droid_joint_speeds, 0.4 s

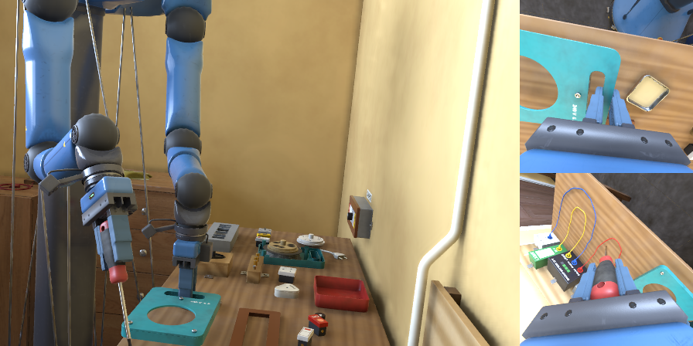R joints 20 0 114 0 -79 -98, 520 -378 222, 54 -20 -82, -81 14 -57, 33. L joints -42 22 65 0 -87 71, 435 -106 70, -1 2 -100, -48 88 2, 16. Torso joints 830. Base. Camera 1153 -934 489, -55 82 -14, 82 57 9

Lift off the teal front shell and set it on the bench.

[0.01, 0.00, 0.00, 0.01, 0.00, -0.01, 1.00, -0.01, 0.13, -0.55, -0.01, 0.42, 0.05, 1.00, 0.000, 0.000, 0.000, 0.000]
